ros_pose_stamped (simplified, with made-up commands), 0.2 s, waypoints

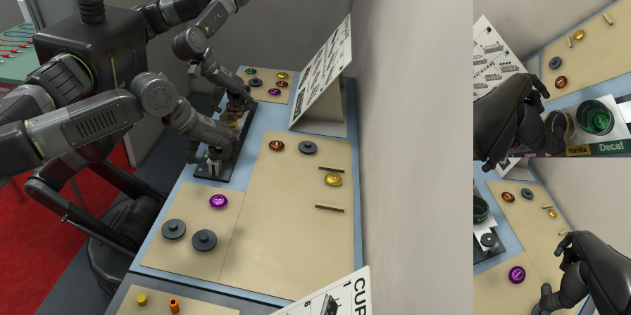R 437 -262 164, 0 0 -100, 86 51 0, 33, tips 15 14 112, 15 81 112, 6 44 74, -10 40 66, -21 39 59. L 409 -7 129, 0 0 -100, -97 -25 0, 35, tips 16 -13 111, 15 -81 112, 6 -44 73, -10 -40 63, -22 -39 56. Base. Camera 630 -805 660, -19 74 -65, 97 25 0
right_pose: {position: {x: 0.4370, y: -0.2618, z: 0.1635}, orientation: {x: -0.497, y: -0.868, z: -0.001, w: 0.003}}
right_gripper: {position: 0.0332}
right_thumb: {thumb_x: 0.0154, thumb_y: 0.0139, thumb_z: 0.1115}
right_index: {index_x: 0.0155, index_y: 0.0806, index_z: 0.1121}
right_middle: {middle_x: 0.0062, middle_y: 0.0436, middle_z: 0.0742}
right_ring: {ring_x: -0.0101, ring_y: 0.0400, ring_z: 0.0661}
right_little: {little_x: -0.0210, little_y: 0.0389, little_z: 0.0593}
left_pose: {position: {x: 0.4094, y: -0.0074, z: 0.1288}, orientation: {x: 0.791, y: -0.612, z: -0.001, w: 0.001}}
left_gripper: {position: 0.0348}
left_thumb: {thumb_x: 0.0157, thumb_y: -0.0127, thumb_z: 0.1112}
left_index: {index_x: 0.0155, index_y: -0.0810, index_z: 0.1120}
left_middle: {middle_x: 0.0064, middle_y: -0.0440, middle_z: 0.0731}
left_ring: {ring_x: -0.0101, ring_y: -0.0402, ring_z: 0.0629}
left_little: {little_x: -0.0218, little_y: -0.0394, little_z: 0.0564}
base: {forward: 0.0000, left: 0.0000, turn_left: 0.000}

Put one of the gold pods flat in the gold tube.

right_pose: {position: {x: 0.4379, y: -0.2475, z: 0.1195}, orientation: {x: -0.497, y: -0.868, z: -0.002, w: 0.002}}
right_gripper: {position: 0.0349}
right_thumb: {thumb_x: 0.0153, thumb_y: 0.0126, thumb_z: 0.1112}
right_index: {index_x: 0.0154, index_y: 0.0816, index_z: 0.1121}
right_middle: {middle_x: 0.0063, middle_y: 0.0437, middle_z: 0.0746}
right_ring: {ring_x: -0.0103, ring_y: 0.0401, ring_z: 0.0665}
right_little: {little_x: -0.0206, little_y: 0.0388, little_z: 0.0595}
left_pose: {position: {x: 0.4256, y: 0.0508, z: 0.1309}, orientation: {x: 0.781, y: -0.624, z: -0.001, w: 0.001}}
left_gripper: {position: 0.0352}
left_thumb: {thumb_x: 0.0157, thumb_y: -0.0135, thumb_z: 0.1104}
left_index: {index_x: 0.0155, index_y: -0.0809, index_z: 0.1121}
left_middle: {middle_x: 0.0065, middle_y: -0.0441, middle_z: 0.0734}
left_ring: {ring_x: -0.0101, ring_y: -0.0404, ring_z: 0.0645}
left_little: {little_x: -0.0208, little_y: -0.0394, little_z: 0.0581}
base: {forward: 0.0000, left: 0.0001, turn_left: 0.000}
